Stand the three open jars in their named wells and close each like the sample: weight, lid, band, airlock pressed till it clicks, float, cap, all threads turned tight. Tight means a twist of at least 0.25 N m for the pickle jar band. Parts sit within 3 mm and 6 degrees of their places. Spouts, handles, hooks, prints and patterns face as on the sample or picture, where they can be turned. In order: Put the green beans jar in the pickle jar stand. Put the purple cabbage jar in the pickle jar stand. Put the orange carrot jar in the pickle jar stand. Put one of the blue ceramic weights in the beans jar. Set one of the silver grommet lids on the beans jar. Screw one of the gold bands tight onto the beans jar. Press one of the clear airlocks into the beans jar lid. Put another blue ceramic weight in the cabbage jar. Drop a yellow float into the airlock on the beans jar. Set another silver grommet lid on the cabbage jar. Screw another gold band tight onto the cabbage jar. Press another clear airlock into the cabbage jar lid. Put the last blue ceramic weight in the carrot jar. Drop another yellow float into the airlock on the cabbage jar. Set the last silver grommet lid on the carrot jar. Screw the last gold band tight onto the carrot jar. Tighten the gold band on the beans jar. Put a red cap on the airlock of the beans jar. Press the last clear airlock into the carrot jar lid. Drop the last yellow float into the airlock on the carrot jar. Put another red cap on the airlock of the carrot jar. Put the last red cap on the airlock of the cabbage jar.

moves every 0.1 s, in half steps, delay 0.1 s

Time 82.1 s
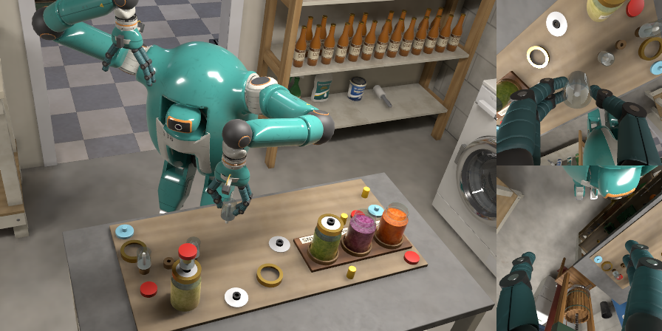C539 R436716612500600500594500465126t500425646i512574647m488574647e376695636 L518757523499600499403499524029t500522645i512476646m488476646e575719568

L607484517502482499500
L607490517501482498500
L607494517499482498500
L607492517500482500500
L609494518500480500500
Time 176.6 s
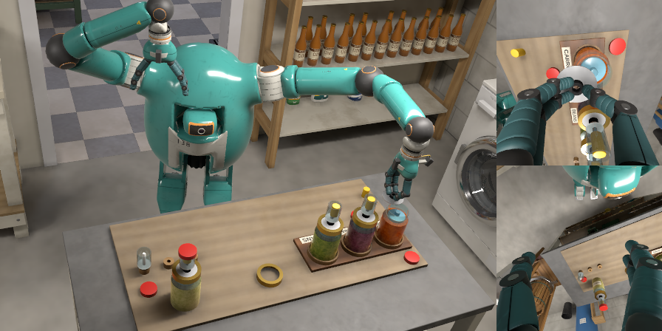C539 R461717596500600500600500501126t500425646i512574647m488574647e396695597 L640769559499600501524501403010t500513645i512484646m488485647e620716630

L512502484t500491496m500508497
L505500494i500507498m500507498
hold
hold
L499508496
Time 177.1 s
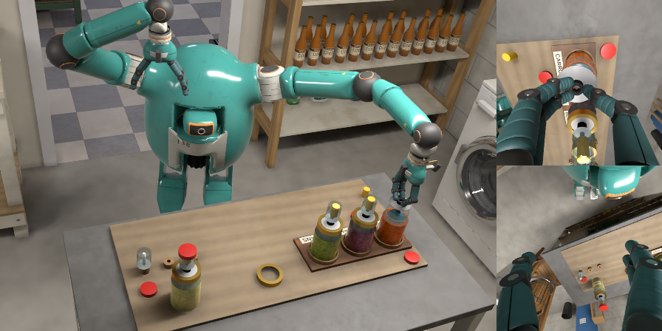C539 R461716597500600500600500501126t500425646i512574647m488574647e396695597 L643769554500600501524501403011t500513645i512484646m488485647e617717624

L500516494
L501520496
L501518498
L500514500
L500508500
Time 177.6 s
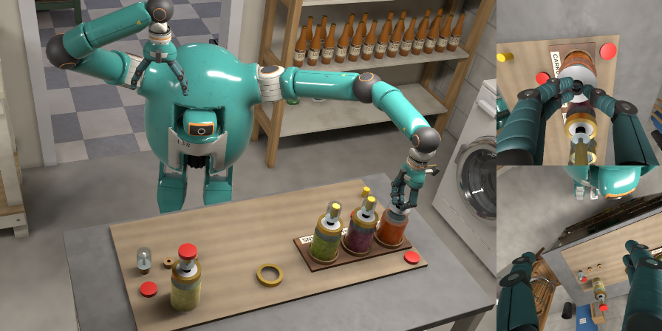C539 R461716596500600500600500501126t500425646i512574647m488574647e396695597 L644773554500600501524501403011t500513645i512484646m488485647e617718623

L500504500
hold
hold
hold
Lt500496499i500504499m500504499
Lt500501500i500501500m500501500
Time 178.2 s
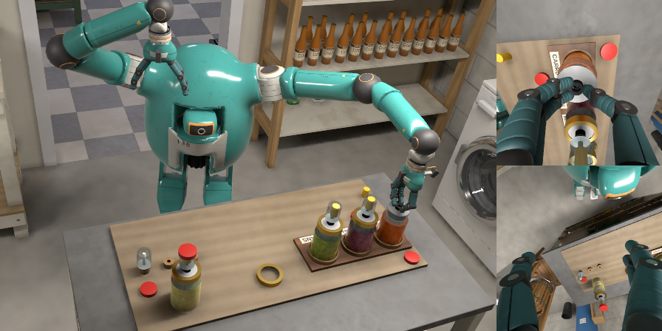C539 R461716597500600500600500501126t500425646i512574647m488574647e396695597 L644774554500600501524501403011t500513645i512484646m488485647e617718623

L500502500t500502500i500498500m500499500
Lt500502500i500497500m500497500
Lt500503500i500496500m500496500
Lt500509500i500492500m500492500
Lt500516500i500485500m500485500
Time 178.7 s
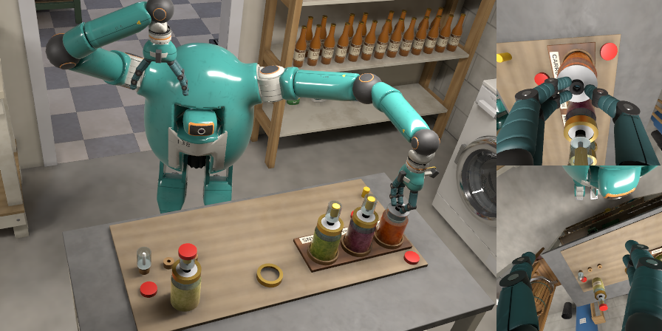C539 R461716597500600500600500501126t500425646i512574647m488574647e396695597 L644774554500600501524501403019t500517646i512480647m488482647e617718623

Lt500522500i500478500m500479500
Lt500526499i500474500m500475499
Lt500524499i500476500m500477499
Li500487499
hold
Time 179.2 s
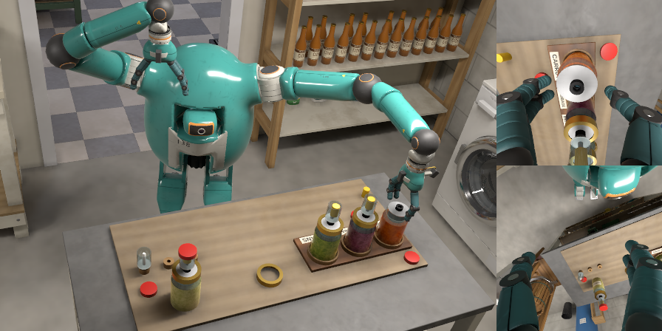C539 R461716597500600500600500501126t500425646i512574647m488574647e396695597 L644774554500600501524501403086t500552645i512448647m488450647e617718623

hold
hold
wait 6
L500494500
L500486500
L493474496500498500500
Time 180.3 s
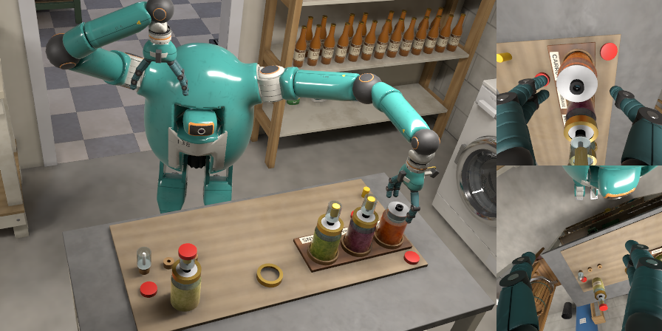C539 R461716597500600500600500501126t500425646i512574647m488574647e396695597 L644774554500600501524501403090t500554645i512447646m488447646e617718623

L479462492500494500500
L461452482500488500500
L442444473500482500500
L426442467500480500500
L416444462500480500500
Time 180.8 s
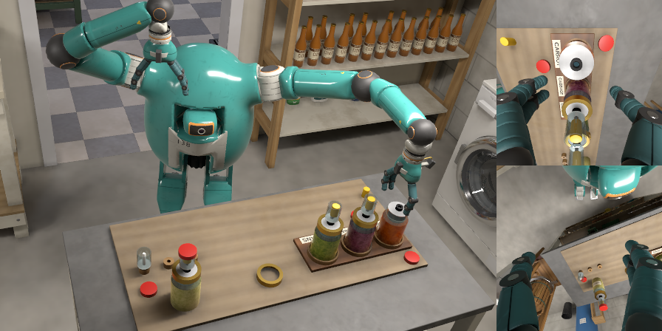C539 R461716597500600500600500501126t500425646i512574647m488574647e396695597 L634761549500600500535500406090t500554645i512447646m488447646e614714620

L409450460500480500500
L404456457500478500500
L402464456502478499500e456476456
L399474454502480499500e451478454
L399484452500480500500e452486456
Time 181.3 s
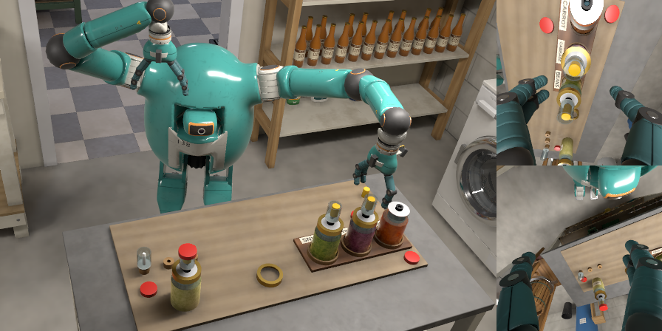C539 R461716597500600500600500501126t500425646i512574647m488574647e397695597 L611750539500600500550500414090t500554645i512447646m488447646e606709612

L399498452500480500500e450490456
L399512454500480500500
L402526456500478500500
L406542456498478501500
L411556459498480501500
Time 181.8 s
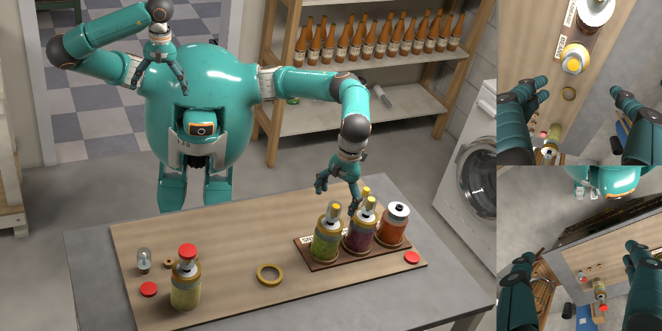C539 R461716596500600500600500501126t500425646i512574647m488574647e397695597 L584751527501600501566500425090t500554645i512447646m488447646e593707599

L419568463500480500500
L428578467501480502500
L437588468501480502500
L444592472498478501500
L449598475498478501500
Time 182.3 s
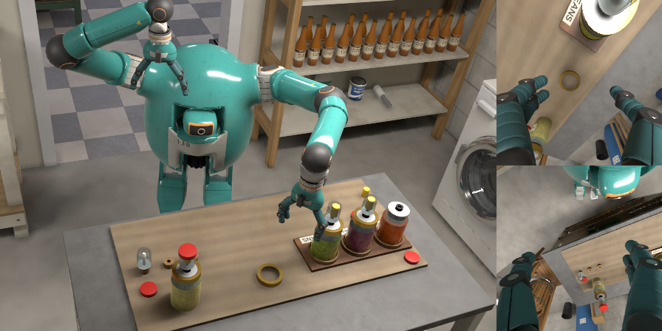C539 R461716596500600500600500501126t500425646i512574647m488574647e397695597 L563770517500600501579500439090t500554645i512447646m488447646e582714589

L455602480500480500500
L464596483500480500500
L473582487500480500500
L483564490498482501500
L488548493498484501500
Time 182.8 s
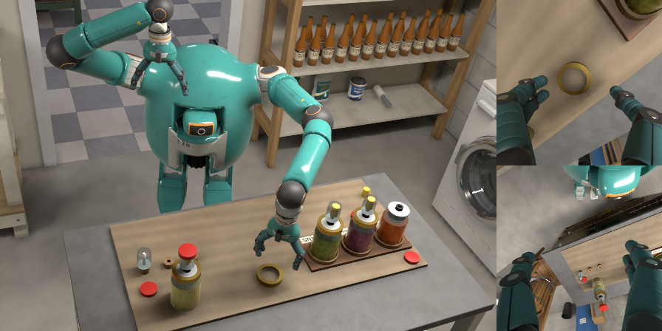C539 R461716596500600500600500501126t500425646i512574647m488574647e397695597 L551797512500600501590500457090t500554645i512447646m488447646e574728582

L493528496500490500500
L498512499
hold
hold
L496512501498500501500t500493500i500506500m500505500
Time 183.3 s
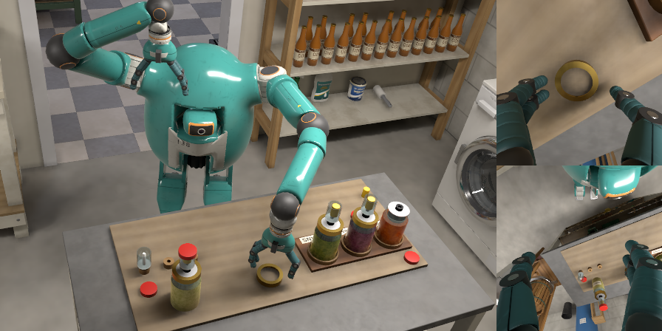C539 R461716597500600500600500501126t500425646i512574647m488574647e397695597 L550802511500600500593500462090t500554645i512447646m488447646e573730581

L494524500
L496530501i500506500m500505500
L500526500t500498500i500506500m500505500
L500520500i500506500m500505500
L500510500t500499500i500506500m500505500
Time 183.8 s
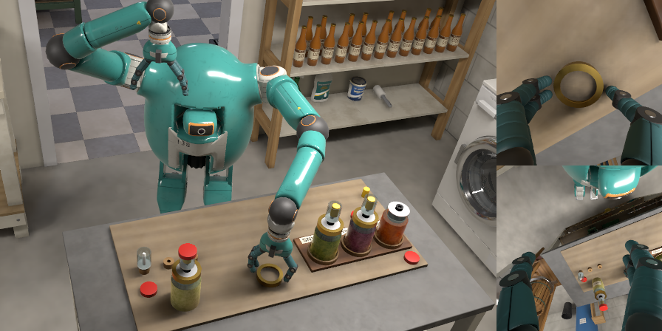C539 R461716596500600500600500501126t500425646i512574647m488574647e396695597 L549808511500600500593500462077t500548645i512455646m488453646e573733581

L500504500t500497500i500505500m500505500
Lt500497500i500505500m500505500
Lt500496500i500505500m500505500
Lt500501500i500500501m500505500
Lt500494500i500504500
L500498500t500480498i500514498m500513498
